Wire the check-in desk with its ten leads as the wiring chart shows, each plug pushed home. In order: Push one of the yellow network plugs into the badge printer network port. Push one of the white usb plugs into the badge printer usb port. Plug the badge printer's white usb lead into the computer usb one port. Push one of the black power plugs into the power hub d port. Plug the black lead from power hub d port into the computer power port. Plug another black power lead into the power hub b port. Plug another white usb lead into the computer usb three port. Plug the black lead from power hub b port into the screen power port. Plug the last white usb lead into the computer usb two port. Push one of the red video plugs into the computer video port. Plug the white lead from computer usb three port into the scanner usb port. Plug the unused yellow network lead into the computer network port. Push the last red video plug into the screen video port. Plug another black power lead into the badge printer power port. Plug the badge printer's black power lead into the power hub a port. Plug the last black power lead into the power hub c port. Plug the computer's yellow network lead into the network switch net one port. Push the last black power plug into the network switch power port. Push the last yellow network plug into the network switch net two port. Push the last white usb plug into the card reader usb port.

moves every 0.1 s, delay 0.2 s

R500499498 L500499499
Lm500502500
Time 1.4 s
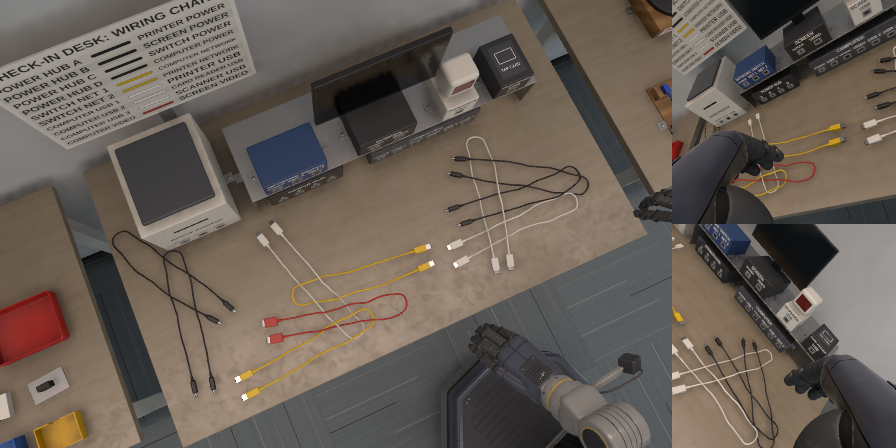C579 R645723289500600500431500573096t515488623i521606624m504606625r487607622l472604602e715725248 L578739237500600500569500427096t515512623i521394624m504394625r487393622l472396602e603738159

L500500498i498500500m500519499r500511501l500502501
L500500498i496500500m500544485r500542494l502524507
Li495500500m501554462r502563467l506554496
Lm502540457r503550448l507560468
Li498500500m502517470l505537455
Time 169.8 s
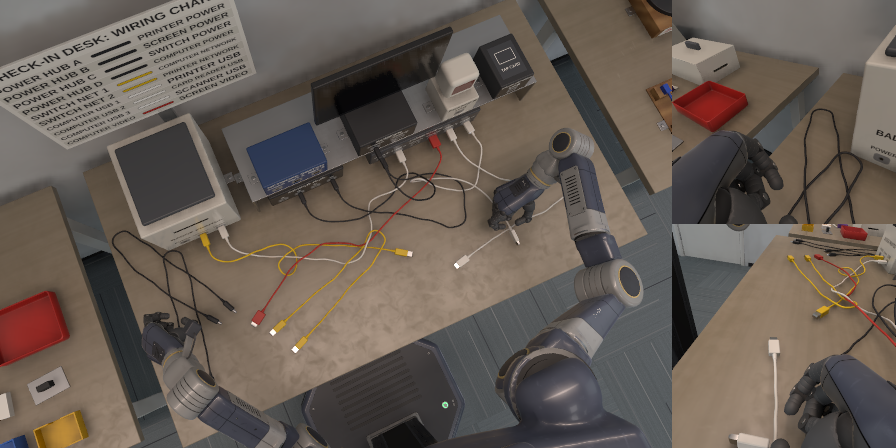C579 R604803305515587453405500470009t517529605i518563606m506543574r490540566l479539559e630745267 L417781253510588546598500479013t517473607i517433608m507457574r490460566l478461559e484784184

R503516495499494500500t501500500i500498500m500500501r500500499l500499500e494502506
R501514497t500496502i499504503r500500501l500500501
R500509498500499499500t498492504
R500508498t497497505i500497501
hold
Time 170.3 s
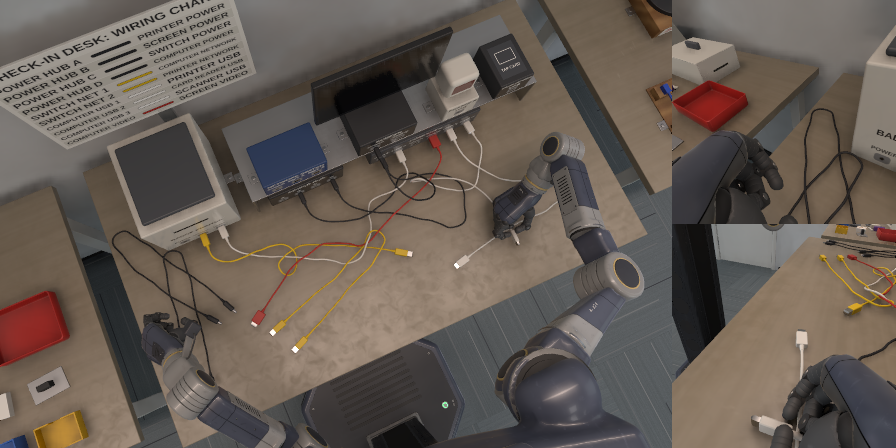C579 R606807303521586453408500460002t520536601i518563608m506543574r490540565l478539559e628745270 L416781253510588546598500479013t517473607i517433608m507457574r490460566l478461559e484785184

Rt497498506i501495500
Rt497498506i501495500
Rt497498506i500499500
Rt497499506i500500499
hold
Rt497499506
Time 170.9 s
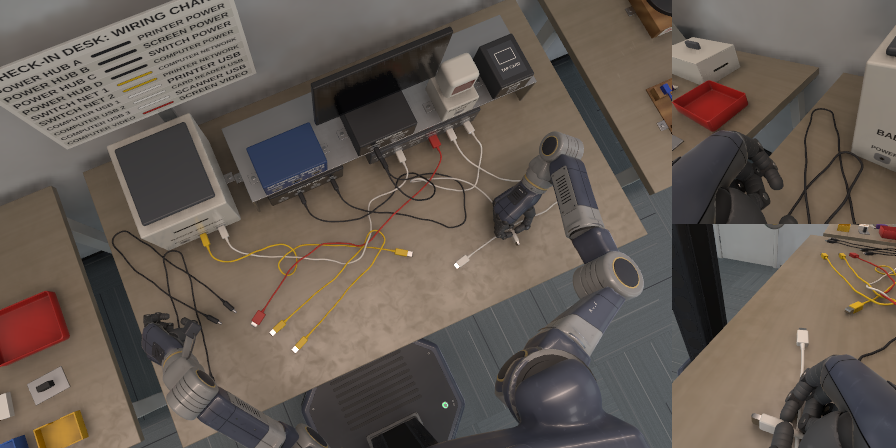C579 R607807303521586453408501460000t521539601i518558608m506543575r490540566l478539559e628744270 L416781253510588546598500479013t517473607i517433608m507457574r490460566l478461559e484785184

R499508497
hold
Rt498503502i502490495m500500498r500500499l501500499
Rt499512496i504481487m500500497r500500497l501500497
Rt500519490i505475480m500500497
Rt500517492i505477481m500500497r500500497l501500497
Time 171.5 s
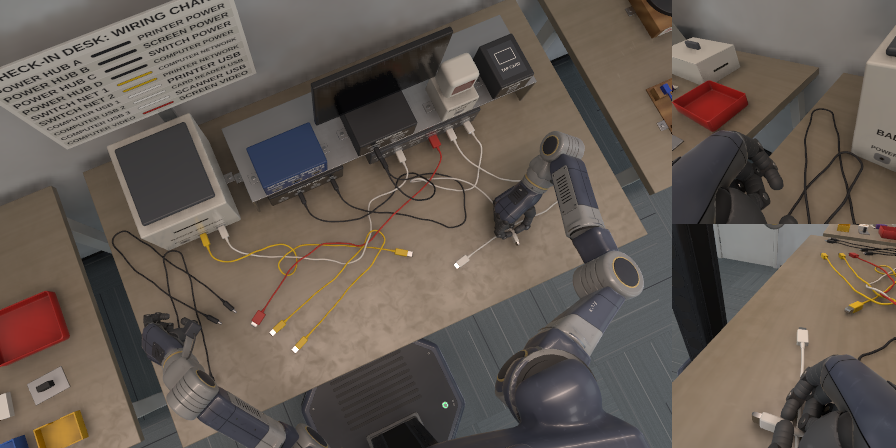C579 R607808304521586453408500460000t522541600i519558608m506543573r490540565l479539559e628745270 L417781253510588546598500479013t517473607i517433608m507457574r490460566l478461559e484785184

Rt500512497i505478483m500500497r500500497l501500498
Rt500507502i505480484m500500497l500500498
Rt500507502i505479484m500500497r500500497l500500498
Rt500507502i505479483m500500497l500500498
Rt500508500i506478481m500500497r500501497l500501498
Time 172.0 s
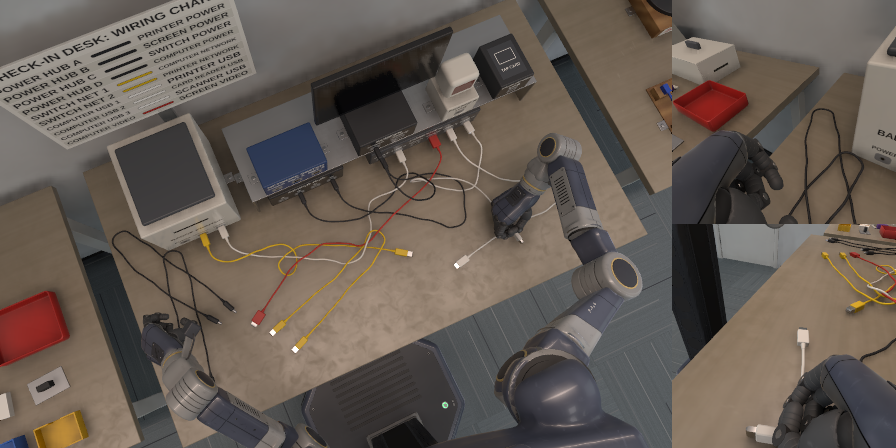C579 R606808303521586453408500460000t522555593i520549606m506543568r490540561l479539555e628745270 L416781253510588546598500479013t517473607i517433608m507457574r490460566l478461559e484785184

R502503499t500509500i506478480m500500497
R501499499i506478479l500501499
R501498499t499505500i505481482
R500498499t497491509i502494493m500501503r500500503l500500502
Rt495475513i499512500m500500505r500499504l500499505
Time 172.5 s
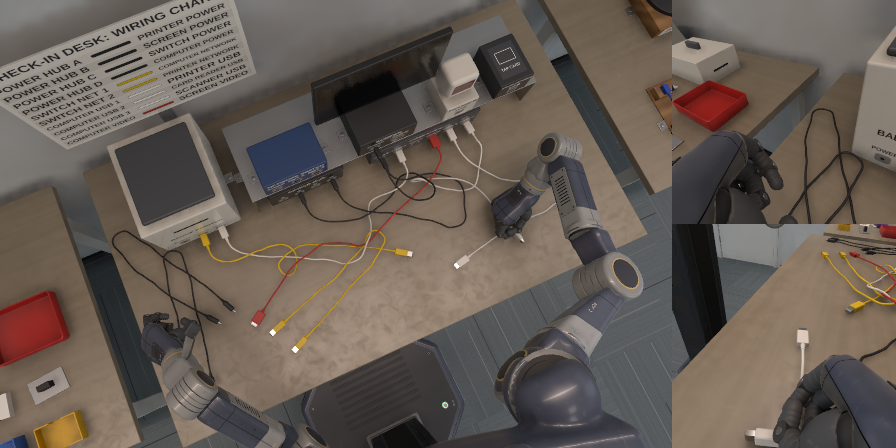C579 R606808303521586453408501460000t523557593i520549607m506543564r490541557l479540552e628745269 L417781253510588546598500479013t517473607i517433608m507457574r490460566l478461559e484785184

Rt495472512i497519500m500500509r500500508
Rt495469512i498517500
Rt497476507m500500505l500500502
Rt497481505
Rt496484505l500500502
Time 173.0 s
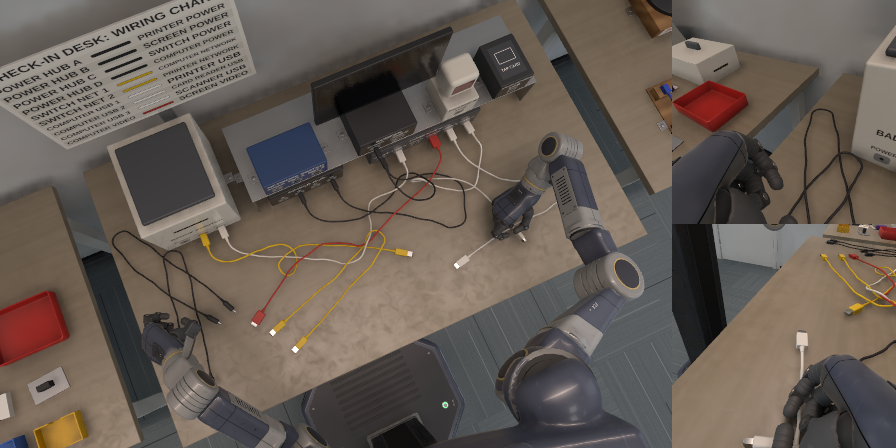C579 R606807303521585453408500460007t519533603i517567607m506543573r491540565l478539557e628745269 L416780253510588546598500479013t517473607i517433608m507457574r490460566l478461559e484785184

R504503500500500501500t496487503
R507504501501498501500t495490502l501500501
R508503503502496501500
R507501506502494502500t495495500
R505499507502493503500t495497499
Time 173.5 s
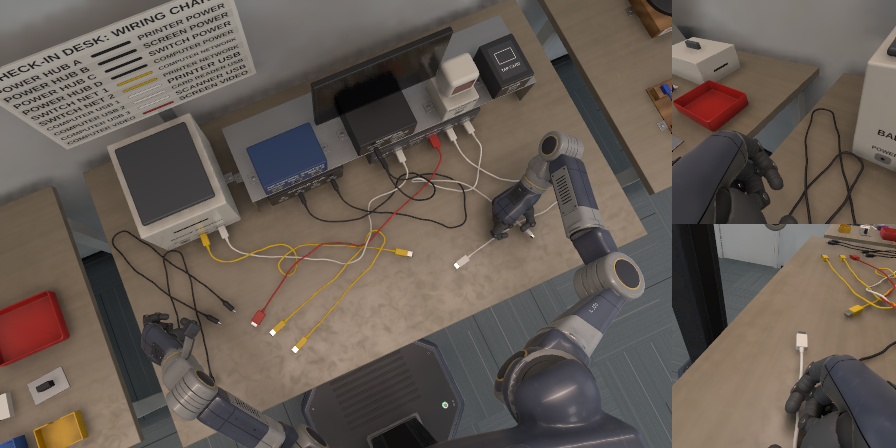C579 R607806304522586454409501458020t520521607i517568607m506543574r491541566l479539559e629744270 L416781253510588546598500479013t517473607i517433608m507457574r490460566l478461559e484785184

R503498506502495502500t495499498
R501498504501497501500t497502498
Rt499503498
Rt500503500
Rt502505500
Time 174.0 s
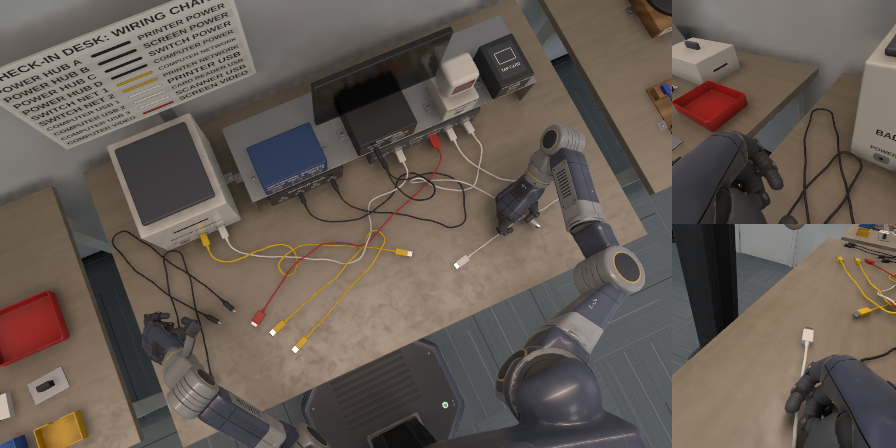C579 R609806307524588459413500450021t515520606i517568607m506543574r491541566l479539559e627742273 L417781253510588546598500479013t517473607i517433608m507457574r490460566l478461559e484785184

Rt502504501
hold
R500496499500498500500t500491501i499511500
R500491499500495500500t498485509i498519512e501492504
R500486502500491499500t499482516i498525518e499487509
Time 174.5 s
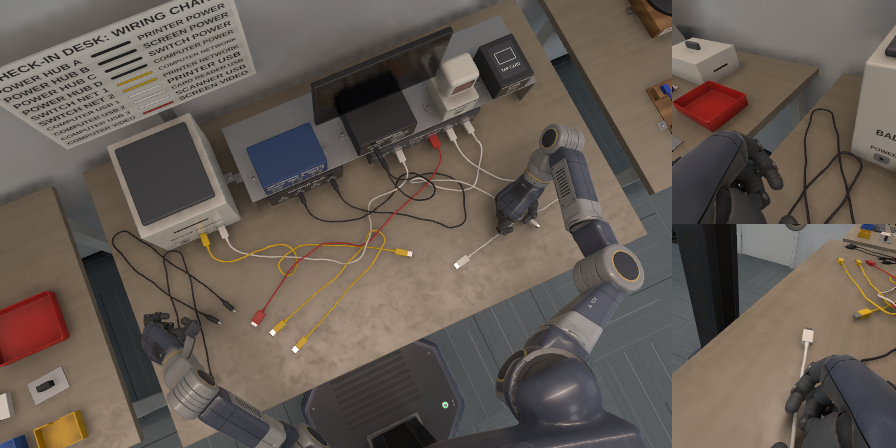C579 R609805307524588459413500450016t517525606i517568607m506543574r491541566l479539559e627742273 L417780253510588546598500479013t517473607i517433608m507457574r490460566l478461559e484785184

R500483507499487499500t498476515i499524513e493481517
R500485512499484499500t500477507i500516503e487476525
R500489517499482499500i501509499e479475528
R500493517499485499500t500493499e476480526
R500495513499491499500e479486518
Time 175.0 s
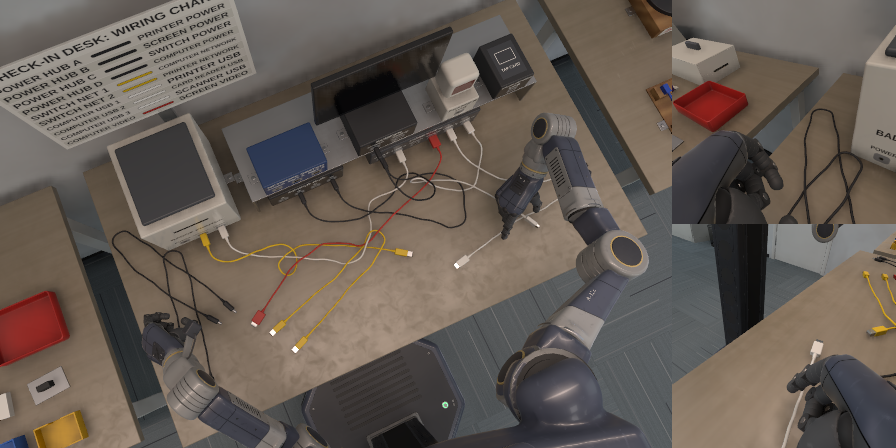C579 R610798312534587465427500431067t515491624i515603624m506543574r491541566l479539559e622731283 L417781253510588546598500479013t517473607i517433608m507457574r490460566l478461559e484785184

R501496508500495500500e486493512
hold
hold
hold
hold
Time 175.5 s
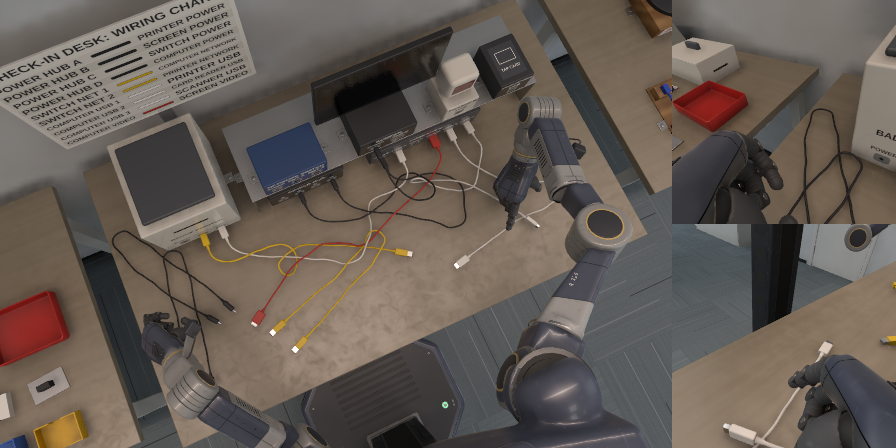C579 R610796317539587468437500422073t515487623i516606624m506543574r491541566l479539559e616727288 L417781253510588546598500479013t517473607i517433608m507457574r490460566l478461559e484785184

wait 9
Rt500514502i499492502
Rt500517502i499488502
Rt500515501i500488501
Rt500510500i500488500
Rt500511500i500489500
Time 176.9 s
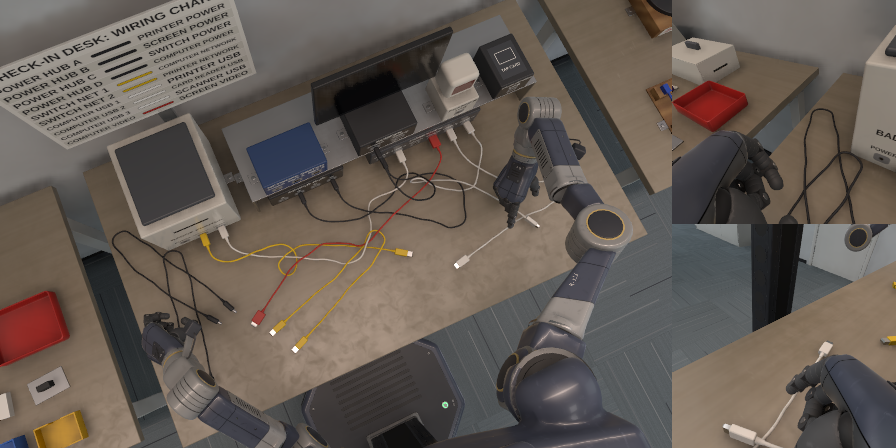C579 R610797317539587468437500422051t515503625i515594626m506543574r491541566l479539559e616727288 L417781253510588546598500479013t517473607i517433608m507457574r490460566l478461559e484785184

Rt500513500i500488500
Rt500511500i500489500
Rt500509500i500488500
Rt500508500i500488500
Rt500509500i500489500
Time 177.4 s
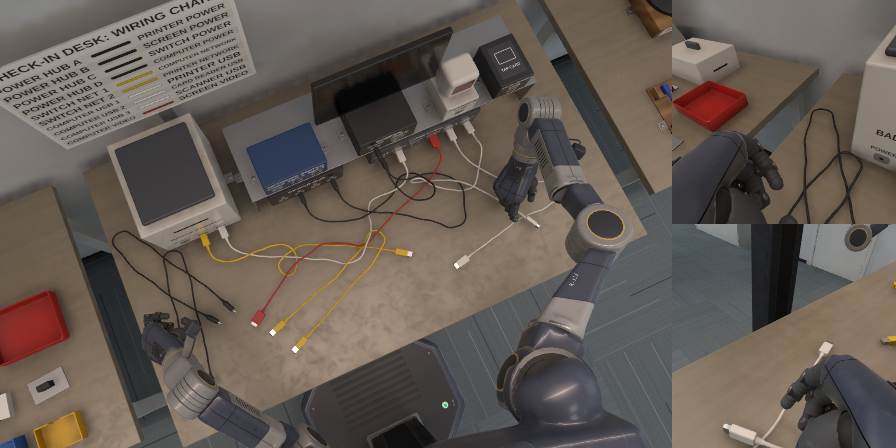C579 R610797317539587468437500422025t515519625i515576626m506543574r491541566l479539559e616727288 L417781253510588546598500479013t517473607i517433608m507457574r490460566l478461559e484785184

Rt500504500i500494500
Rt500505500i500496500
Rt500504499i500495499m500500499
Rt501511497i502488497m500500497r499500498l500500498
R501500497t500501500i499500500m500501500r499500500l500500501
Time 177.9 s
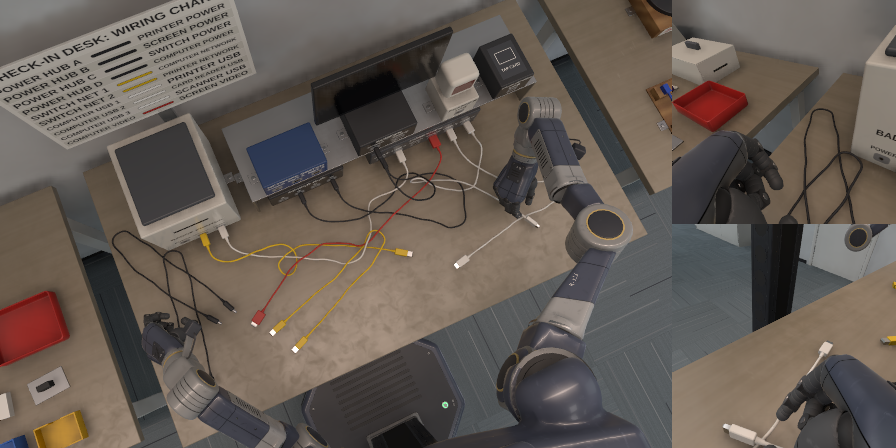C579 R610797317539587468437500422010t515528625i515564626m506543574r491541566l479539559e616727288 L417781253510588546598500479013t517473607i517433608m507457574r490460566l478461559e484785184

R505501494i499504501m500500501l500500501
R509501491r500500501
R512502489
R510506491
R506510494
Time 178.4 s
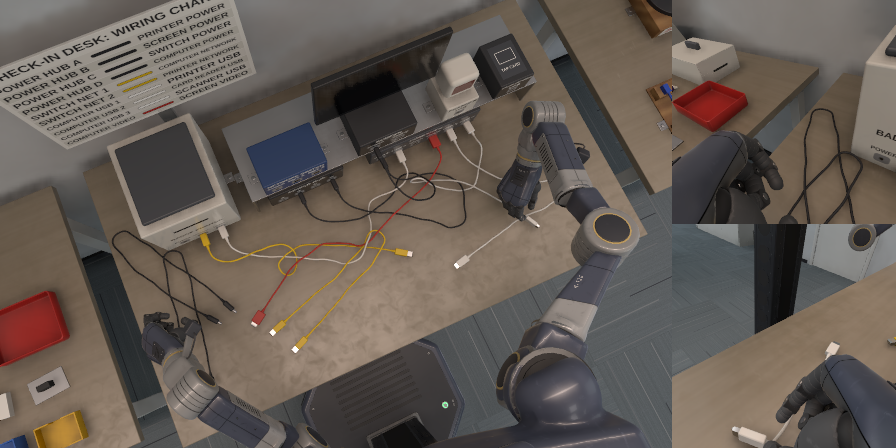C579 R614798314539587469437500422009t515530625i515564626m506543574r490541566l479539560e621727285 L417781253510588546598500479013t517473607i517433608m507457574r490460566l478461559e484785184

R503513496
R501514498
R500512499
R499507499
R499503498
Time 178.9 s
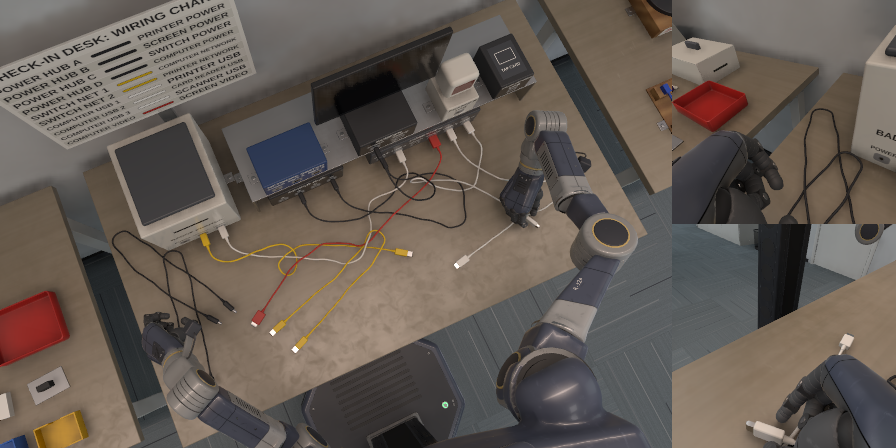C579 R616805313539587468437500422009t515530625i515564626m506543574r490541566l479539560e619731284 L417781253510588546598500479013t517473607i517433608m507457574r490460566l478461559e484785184

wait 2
R501502498500500500500
Rt499506500i501495500
hold
R500502498t499507500i501494500
Rt499502499i500494500
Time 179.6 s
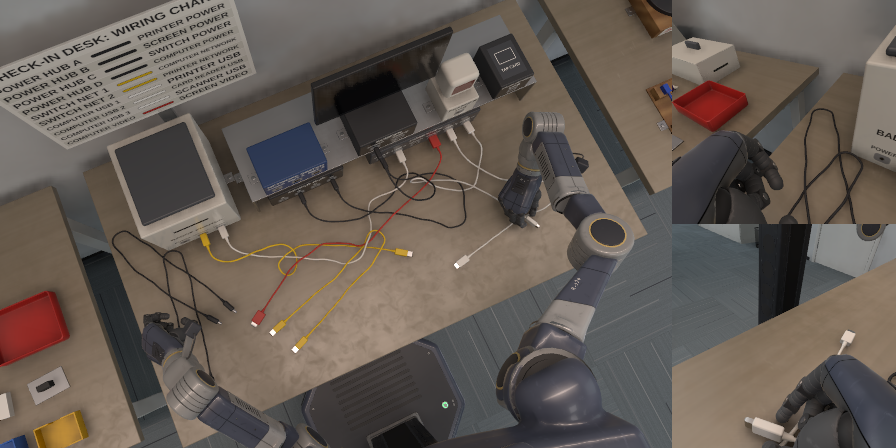C579 R615805313539587469437501422007t516530625i516562626m506543574r490541566l479539560e619731285 L416781253510588546598500479013t517473607i517433608m507457574r490460566l478461559e484785184

Ri500495500
Ri501494500
Ri501494499
Ri501493499
Rt499503499i500497499
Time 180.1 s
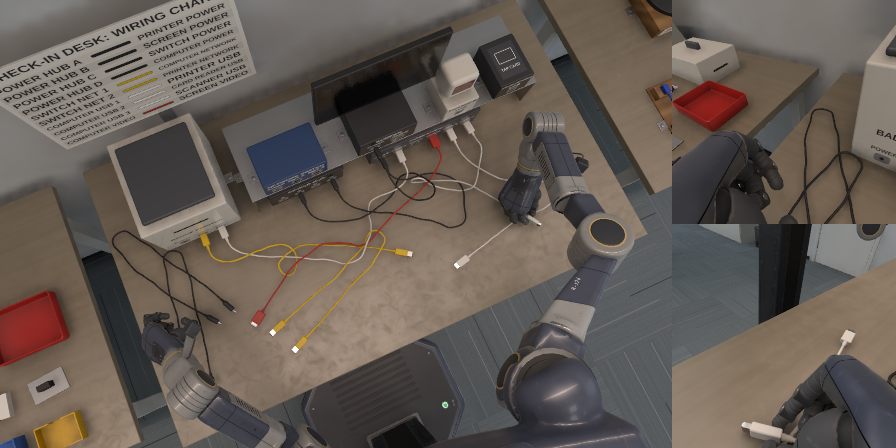C579 R615805313539587469437501422003t516530625i516554626m506543574r490541566l479539560e619731285 L417781253510588546598500479013t517473607i517433608m507457574r490460566l478461559e484785184

Rt500516495i502486494m500500499r500500498l500500499
Rt502530489i505474487m500500497r500500497l500500497
Rt503539483i507467480l501500497
Ri507468480m500500497r500500497
Rt503540482m500500497r500500497l501501498
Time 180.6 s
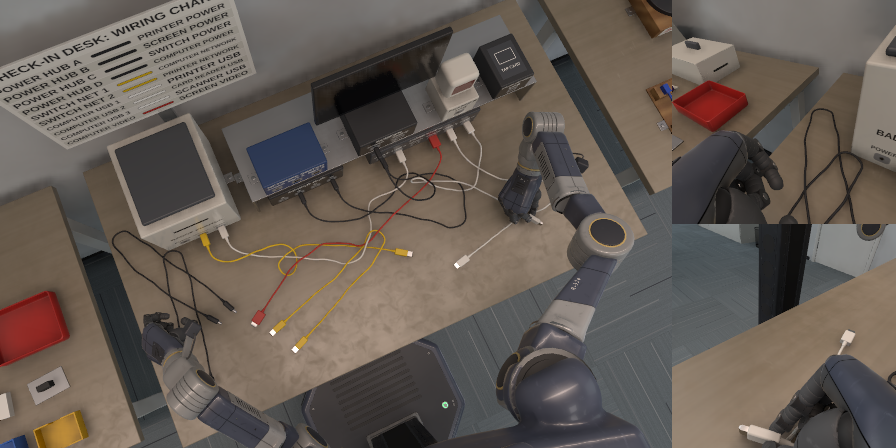C579 R615805313539586469437501422001t516530625i517548625m506543572r490540564l478539558e619731285 L417781253510588546598500479013t517473607i517433608m507457574r490460566l478461559e484785184

Ri507467479m500500497l501500498
R500502498m500500497r500500497l500500498
hold
R500498498t504540482m500500497r500501497l500500498
R500491498
R499481500502506499500m500500497r500501498l500501498e510487498
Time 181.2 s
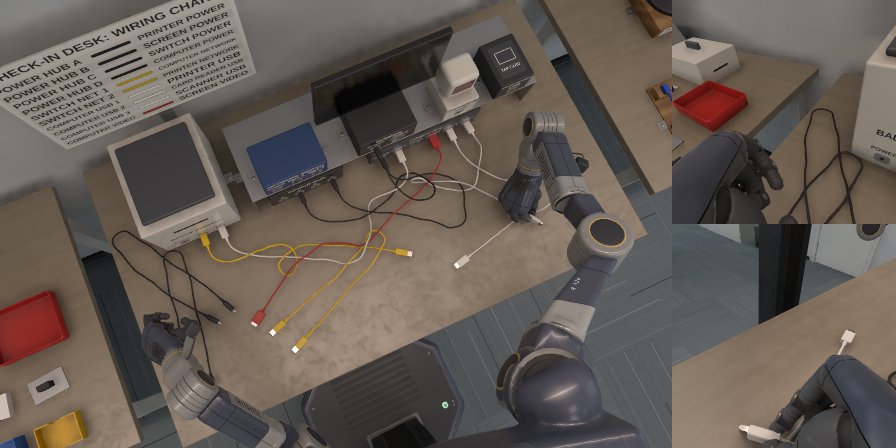C579 R615805313539587469437501422000t516531625i517548625m506543567r490540559l479540554e619731284 L417781253510588546598500479013t517473607i517433608m507457574r490460566l478461559e484785184

R497472502505516495500
R494471505508525492500
R491477508509530490500m500501499r500501499l500501499
R490483510507532488500e512490492
R489489512506533487500e509491493
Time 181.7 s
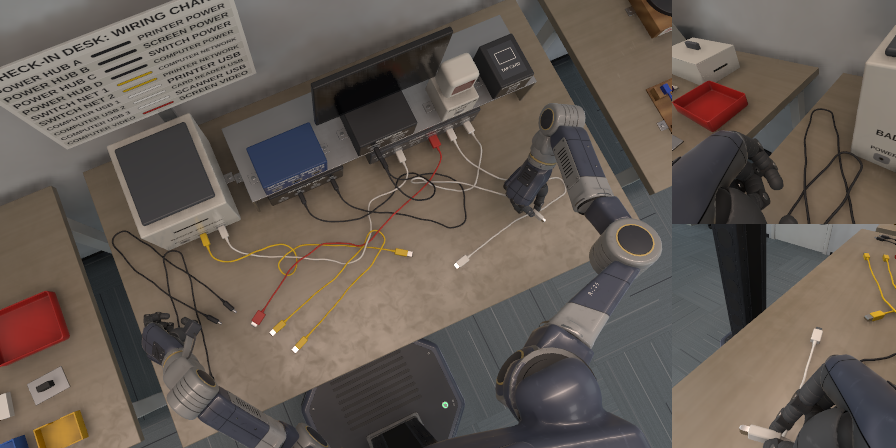C579 R613793316538586465416516448000t515532625i517549625m507544563r490542557l478541552e628724280 L417780253510588546598500479013t517473607i517433608m507457574r490460566l478461559e484785184

R488492512505533486500e507493495
R488494512503533486500e504494497
R490494511501532485500e501493500
R490495511499532485500e498493503
R490496511498533485500e497494504
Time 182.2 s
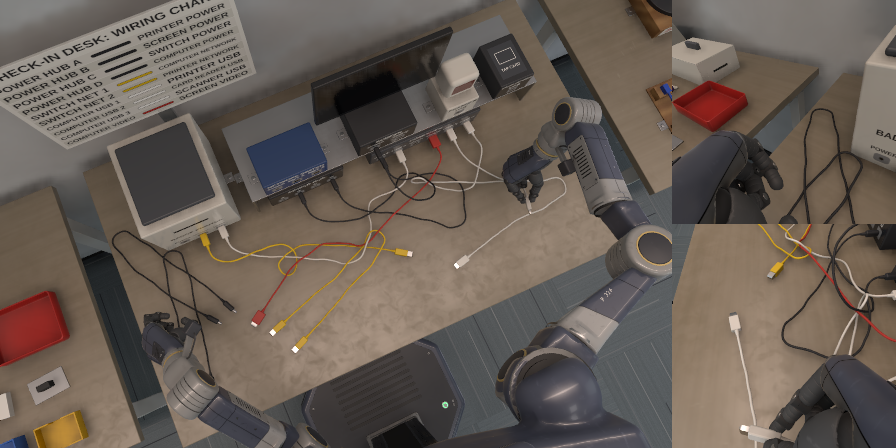C579 R607788322533579448410543507000t515532625i517549625m506544563r490542556l478542551e631720278 L417780253510588546598500479013t517473607i517433608m507457574r490460566l478461559e484785184

R491496511496533486500e495495505
R492496511494532487500e491495509
R492496510492532487500
R493496510491532488500
R493496510490532489500
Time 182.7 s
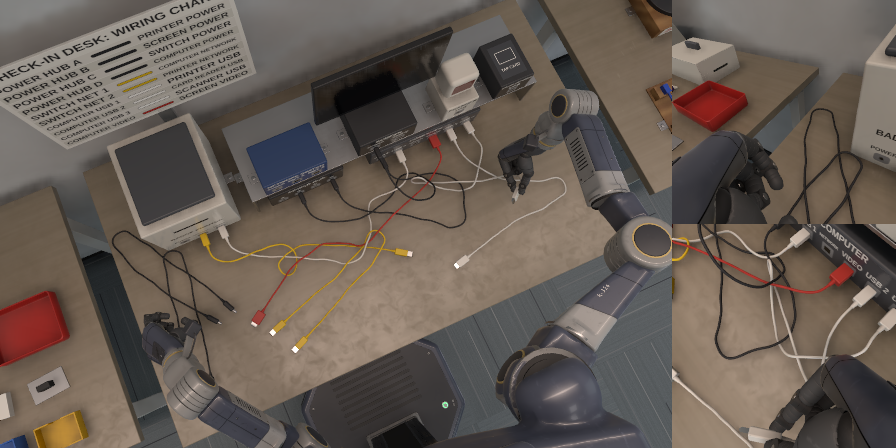C579 R601786328513566426444567549000t514532625i517549625m506544563r490542556l478542551e628717282 L417781253510588546598500479013t517473607i517433608m507457574r490460566l478461559e484785184

R493496509489532491500
R494496508487532493500e484501511
R494497508486533494500
R493497508486532495500
R493497507486532498500
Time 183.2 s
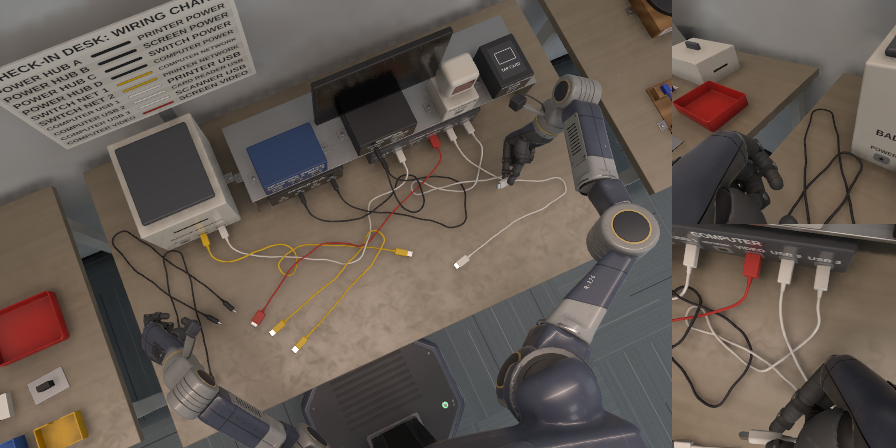C579 R596783334471547417490585552000t513532625i517549625m506544563r490542556l478542551e620718287 L417780253510588546598500479013t517473607i517433608m507457574r490460566l478461559e484784184

R493496506486532500500
R493496505485532501500t509539482m500501500r499501499
R492496505485532503500
R492497506486532505500e513508488
R491497506487533507500e521508483
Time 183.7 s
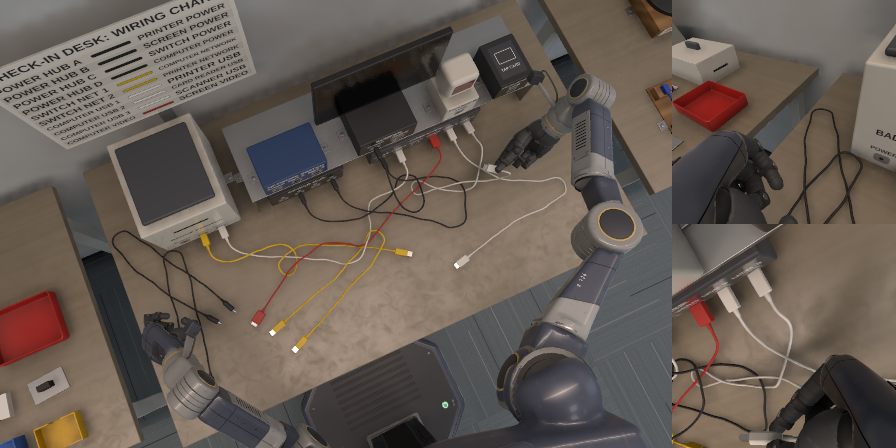C579 R591781339425525439513596524000t513532625i517549625m506545563r490543556l478542551e619724287 L417781253510588546598500479013t517473607i517433608m507457574r490460566l478461559e484784184

R489496507488533508500
R487496508489532510500
R485497514491529510500
R482498523494524508500
R482500525496516506500
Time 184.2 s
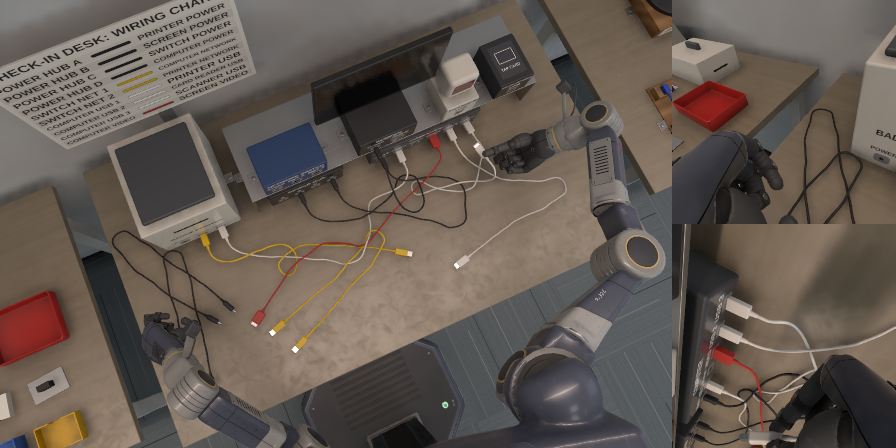C579 R583779346400502491502600496000t513532625i517549625m506545563r490543556l478542551e630731275 L417780253510588546598500479013t517473607i517433608m507457574r490460566l478461559e485784184

R487501520498507503500t510539482
R493500512
hold
R500498499
hold
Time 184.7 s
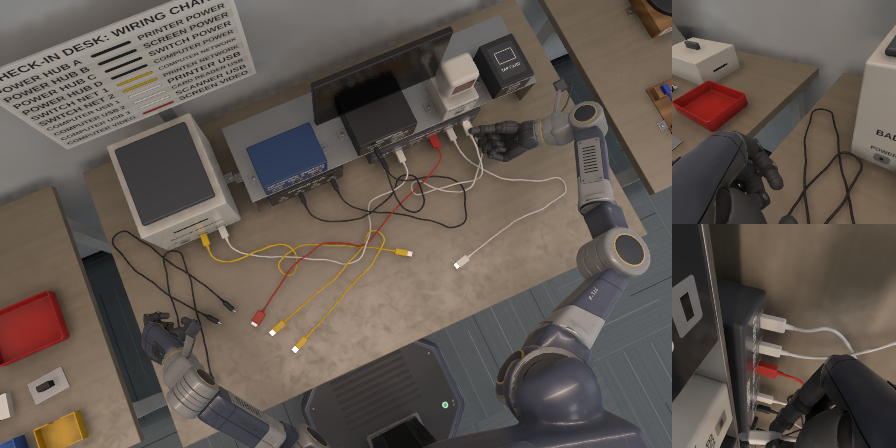C579 R577779357400496505496600492000t513532625i517549625m506545563r490543556l478542551e625733279 L417781253510588546598500479013t517473607i517433608m507457574r490460566l478461559e484784184

hold
R498500501t510536484i507469482
R498500503t510534486i506472484
R497500503t509532487i505474485
R498499503t508531488i505475487
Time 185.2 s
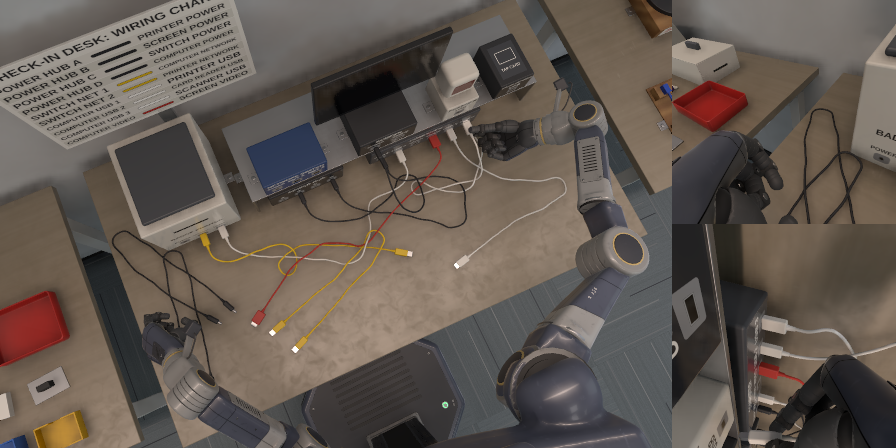C579 R577779357400497505496600492000t515532625i517549625m506545563r490543556l478542551e624733280 L417781253510588546598500479013t517473607i517433608m507457574r490460566l478461559e484784184

R498499502t505528489
R498499501t503527490i505475487
Rt502525491
Ri505474488
R500499499i505475488
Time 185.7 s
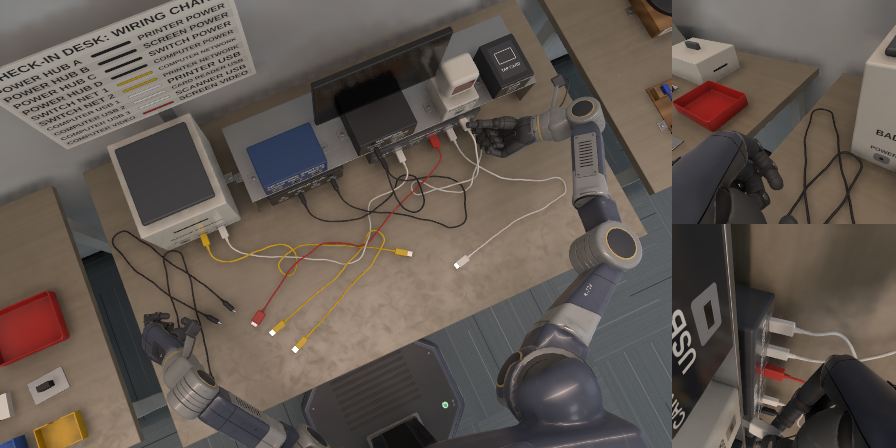C579 R576779359400497505496600492000t519533625i517551625m506545563r490543556l478542551e622733282 L417781253510588546598500479013t517473607i517433608m507457574r490460566l478461559e485784184

Rt501524491
hold
hold
hold
R499498499504500498500e506496499
R499497499507500497500
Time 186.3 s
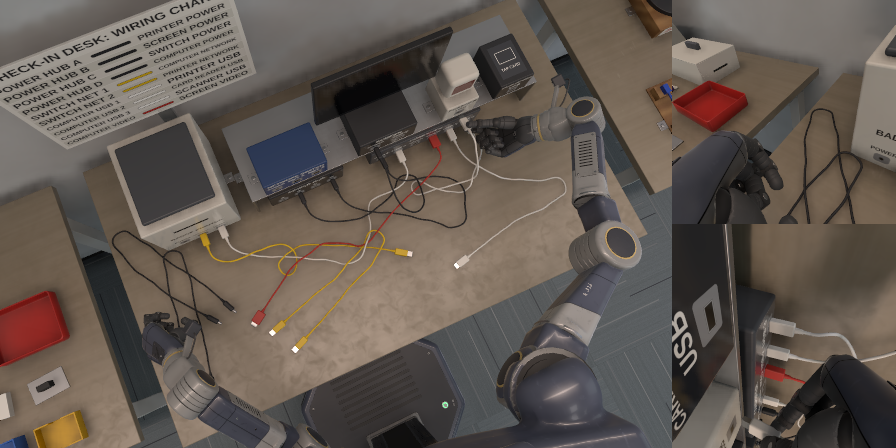C579 R576780359400497505496600492000t518533625i517550625m506545563r490543556l478542551e622733282 L417781253510588546598500479013t517473607i517433608m507457574r490460566l478461559e485784184

R499496499508500497500
R499497499509499497500t500525491
R499497500507499498500
R499497501504500499500
R498497502502500499500
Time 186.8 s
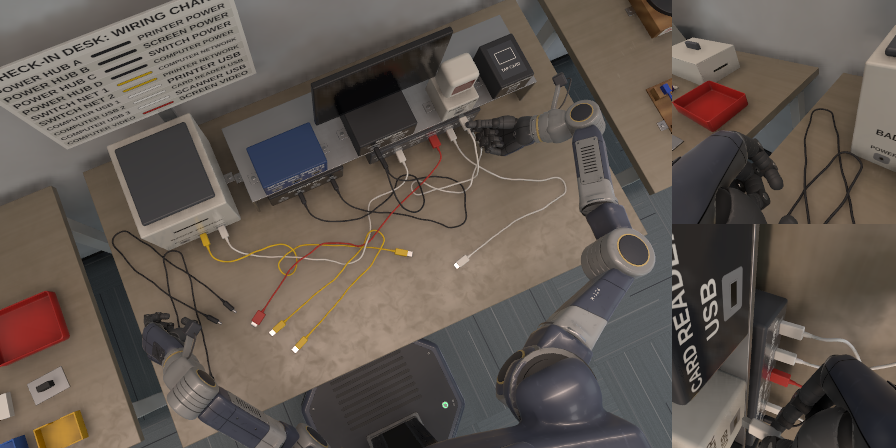C579 R576779359400501504501600506000t518533625i517550625m506545563r490543556l478542551e627732278 L417780253510588546598500479013t517473607i517433608m507457574r490460566l478461559e484785184

R498498502
R497499502
R497499502
hold
Rt500525491
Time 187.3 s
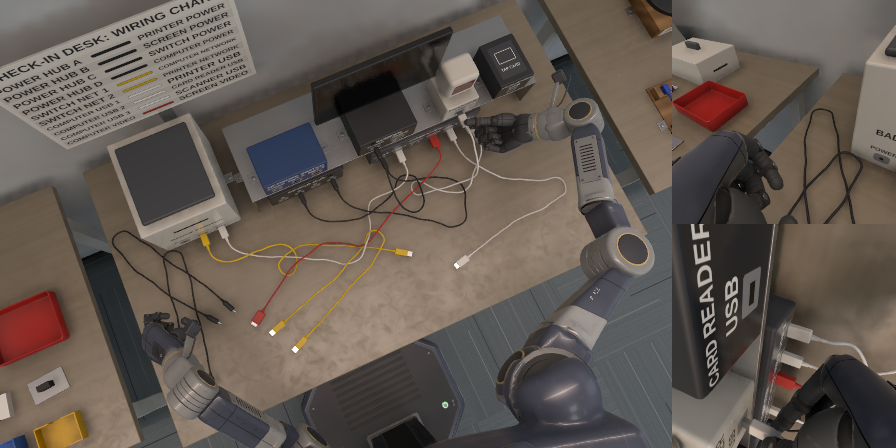C579 R575779361400502504502600508000t517533625i517550625m506545563r490543556l478542551e626732279 L417780253510588546598500479013t517473607i517433608m507457574r490460566l478461559e484785184

hold
hold
R498498501
R498498503
R497498504
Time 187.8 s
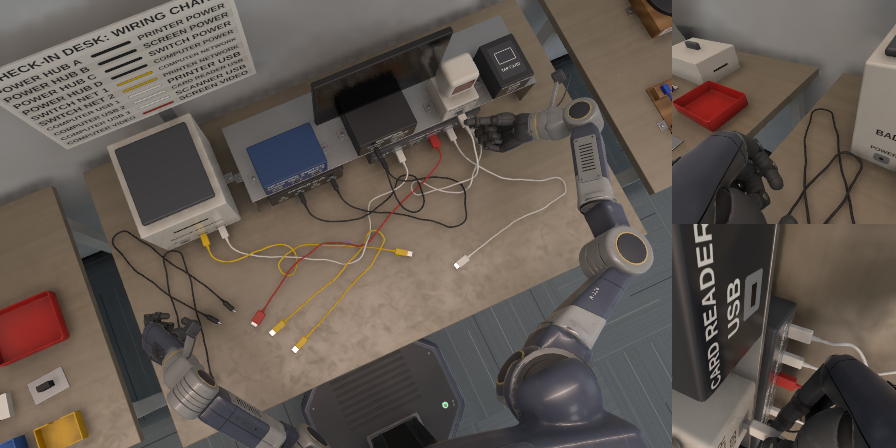C579 R575779361400502504502600508000t516533625i517550625m506545563r490543556l478542551e626732280 L417780253510588546598500479013t517473607i517433608m507457574r490460566l478461559e484785184

R496498504
hold
hold
R496497501499501504500
R496497499498501507500
